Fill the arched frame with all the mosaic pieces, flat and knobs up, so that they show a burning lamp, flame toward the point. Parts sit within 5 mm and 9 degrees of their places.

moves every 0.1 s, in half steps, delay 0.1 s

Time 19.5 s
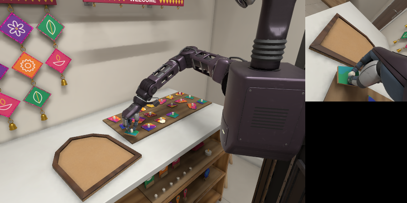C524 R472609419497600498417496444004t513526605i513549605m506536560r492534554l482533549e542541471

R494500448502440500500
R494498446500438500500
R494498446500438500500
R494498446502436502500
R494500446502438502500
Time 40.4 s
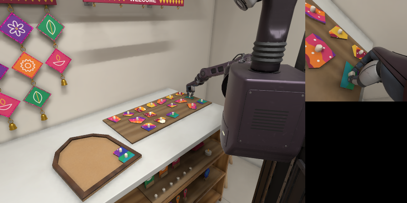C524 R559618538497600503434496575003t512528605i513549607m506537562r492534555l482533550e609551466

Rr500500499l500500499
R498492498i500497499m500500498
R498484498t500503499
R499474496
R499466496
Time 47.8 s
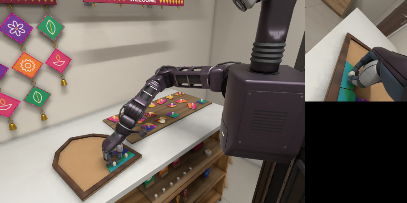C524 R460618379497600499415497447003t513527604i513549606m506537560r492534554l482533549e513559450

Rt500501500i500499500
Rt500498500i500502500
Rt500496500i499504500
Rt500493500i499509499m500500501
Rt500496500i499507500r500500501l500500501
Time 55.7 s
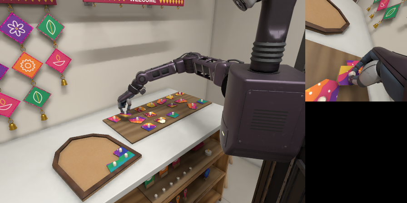C524 R459610463497600500401497484003t512527605i513549606m505537560r492534553l482533549e547548473

R494498416500554498500
R491498410500560500500
R490498404500564500500
R489496400500566500500
R491498400498566500500
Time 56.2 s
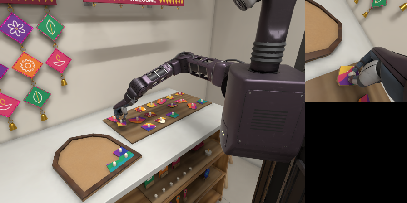C524 R458609440498600501406498533003t512527605i513549606m505537560r492534553l482533549e535547468

R491500400498566500500
R493502398498564498500
R493498400500564498500e388388355
R492494406502566498500e410400343
R494494404500568500500e432436342
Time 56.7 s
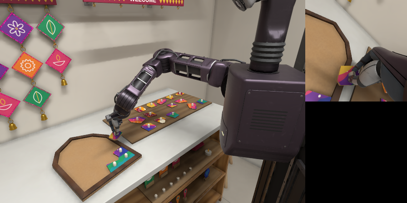C524 R455610414500600500439500579003t512527605i513549606m505537560r492534553l482533549e508537443

R494498402498564500500e449468348
R495506412498554498500e466488367
R498514428498544498500e478506392
R499514450500532500500e487514427
R499512468500520500500e493512453
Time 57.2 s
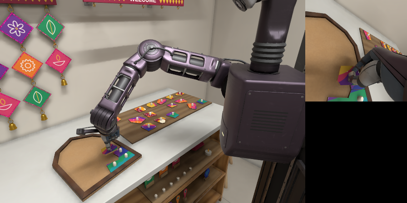C524 R454611392500600500487500599003t512527605i513549606m505537560r492534553l482533549e496529407

R502508484e496506474
R501502494498502500500
hold
R502498500500500500500
R502500500
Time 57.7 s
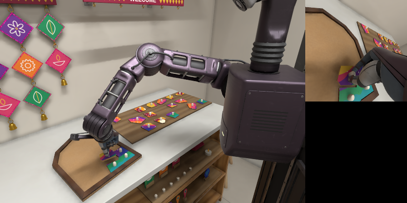C524 R453612387500600499497501600003t512527605i513549606m505537560r492534553l482533549e495530401

R502504500
R502510502
R502514502
R500516500
R500516498
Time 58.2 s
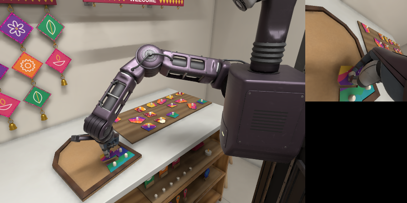C524 R453614388500600499497501600003t512527605i513549606m505537560r492534553l482533549e495531401

R502514500
R506508499e499508506
R508504499e499506506
R510502499e501500506
R510500499e499502504
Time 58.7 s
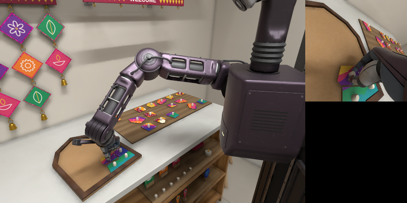C524 R454618388500600500497500600003t512527605i513549606m505537560r492534553l482533549e494534401

hold
R504502499t501502499
Rt500501500i500499500
Rt500499500i500501500
Rt500497500i500503500
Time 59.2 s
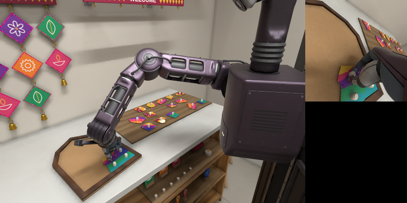C524 R455618388500600500497500600003t513527605i513549606m505537560r492534553l482533549e494534402

Rt500495500i499505500
Rt500494500i499507500m500500501r500500501l500500501
Rt500497500r500500502
Ri500503500m500500502
hold
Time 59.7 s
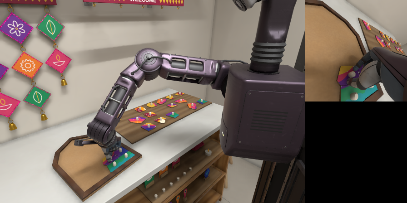C524 R455618388500600500497500600013t512521605i512556606m505537561r492534554l482533549e494534402

hold
R502496498t500499500i500502500
R502488498
R502478498502502500500e505480495
R503466495506502501500e507468479
R507458491510500501500e510460468
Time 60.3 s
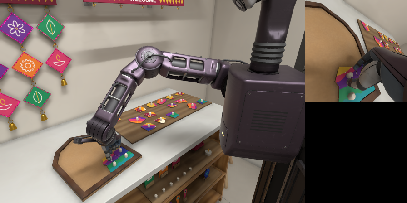C524 R455615388500600500497500600014t512521605i513558606m505537562r492534555l482533550e495533402

R519460477e511458466
R528468468e512464470
R521482475
hold
R502500498500500500500
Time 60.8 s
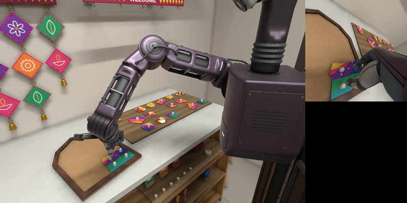C524 R459607383500600504497496600015t512520605i513558606m505537562r492534555l482533550e497524395

R502500500
hold
B499499500
B495493500
B488482500
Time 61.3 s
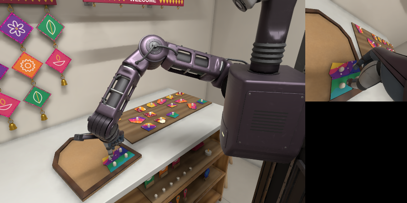C524 R460608383500600504497496600015t512520605i513558606m505537562r492534555l482533550e498523395

B479469500
B472459500
B468455500
B468454500
B471458500
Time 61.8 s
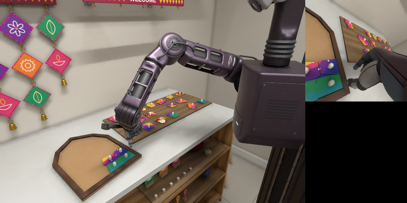C524 R478607399500600504497496600015t512520605i513558606m505537562r492534555l482533550e513523408

B477466500
B484478500
B493490500
hold
hold
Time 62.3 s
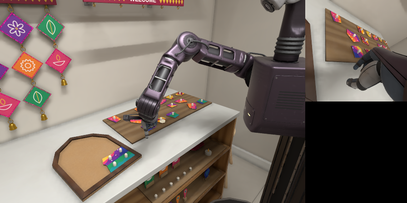C524 R490607409500600504497496600015t512520605i513558606m505537562r492534555l482533550e527524421

hold
hold
hold
hold
hold
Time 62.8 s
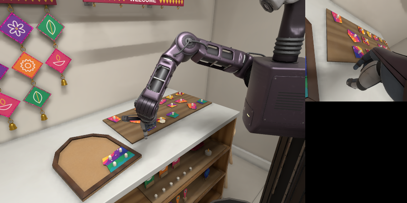C524 R489608409500600504497496600015t512520605i513558606m505537562r492534555l482533550e527523421

R506500513500490500500e501494520
R513500531500480500500e503490546
R520498552500468500500e507486574
R526498567500458500500e517476586
R530498579500448500500e527466591
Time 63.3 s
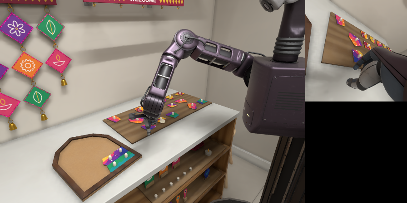C524 R492608417499600504480496598015t512520605i513558606m505537562r492534555l482533550e528522429

R533498584500444500500e535474604
R535498588500442500500e546484619
R535500588500442500500e557496627
R533500588500440500500e575516641
R533498588500440500500e599534653
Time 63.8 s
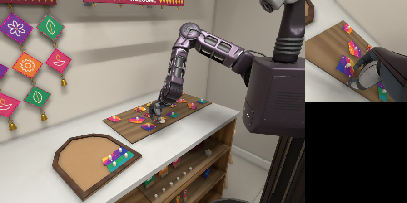C524 R500608440498600503434496575015t512520605i513558606m505537562r492534555l482533550e538516458

R533498588500442502500e620548646
R535498588500442502500e643558633
R535500586502442500500e656564611
R533500588502442500500e660566584
R533500588502442500500e652562557
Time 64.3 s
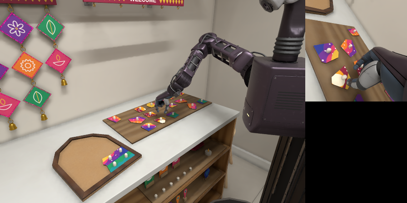C524 R509608463497600501405496531015t512520605i513558606m505537562r492534555l482533550e571529494

R533500586500444500500e628554532
R530498579500448500500e599544516
R525498571500452502500e576538507
R522500568502454502500e549534503
R524500567502454500500e537532503
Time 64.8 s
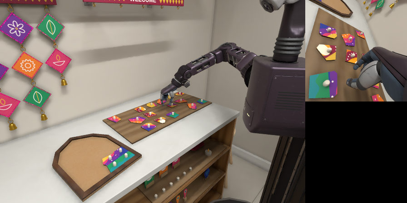C524 R516608484496600499401496485015t512520605i513558606m505537562r492534555l482533550e601542502

R526500569502452498500e518522501
R529500575502448500500e500514502
R530498581500442500500
R527498575500444500500
R521498564500452502500
